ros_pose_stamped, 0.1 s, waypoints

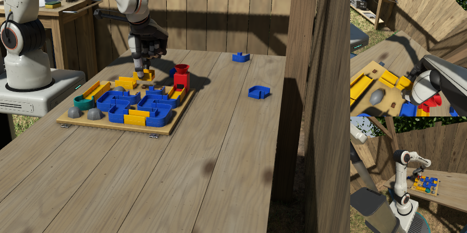R 481 25 75, 1 -1 -100, -3 100 -1, 20, tips 21 38 176, 21 94 178, 10 64 89, -15 61 80, -31 59 72. Base. Camera 971 -1283 545, -26 87 -42, 96 28 -1
pose: {position: {x: 0.4813, y: 0.0248, z: 0.0755}, orientation: {x: -0.016, y: 1.000, z: -0.003, w: 0.004}}
gripper: {position: 0.0201}
thumb: {thumb_x: 0.0212, thumb_y: 0.0378, thumb_z: 0.1759}
index: {index_x: 0.0211, index_y: 0.0940, index_z: 0.1777}
middle: {middle_x: 0.0096, middle_y: 0.0645, middle_z: 0.0889}
ring: {ring_x: -0.0146, ring_y: 0.0607, ring_z: 0.0796}
little: {little_x: -0.0310, little_y: 0.0590, little_z: 0.0721}
base: {forward: 0.0000, left: 0.0000, turn_left: 0.000}

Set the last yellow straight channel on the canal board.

pose: {position: {x: 0.4807, y: 0.0243, z: 0.0438}, orientation: {x: -0.015, y: 1.000, z: 0.000, w: 0.002}}
gripper: {position: 0.0049}
thumb: {thumb_x: 0.0206, thumb_y: 0.0489, thumb_z: 0.1739}
index: {index_x: 0.0226, index_y: 0.0831, index_z: 0.1751}
middle: {middle_x: 0.0097, middle_y: 0.0645, middle_z: 0.0888}
ring: {ring_x: -0.0150, ring_y: 0.0612, ring_z: 0.0792}
little: {little_x: -0.0304, little_y: 0.0589, little_z: 0.0720}
base: {forward: 0.0003, left: 0.0007, turn_left: 0.000}
